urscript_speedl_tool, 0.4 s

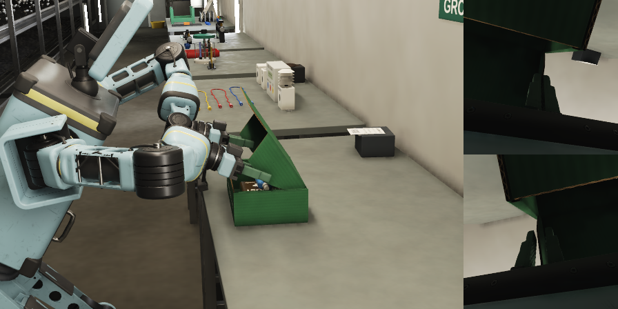R 66 507 1504, 91 41 9, -11 2 99, 16. L 35 494 1755, 96 26 10, -11 1 99, 2. Base. Camera 635, -1 29 96, 100 3 0

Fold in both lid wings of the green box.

speedl(in_tool([0.042, -0.008, -0.094, -0.02, 0.00, 0.04]), a=5) # right
rq_move(217) # right
speedl(in_tool([0.000, 0.000, 0.000, 0.00, 0.00, 0.00]), a=5) # left
rq_move(255) # left
set_base([0.000, 0.000, 0.000])
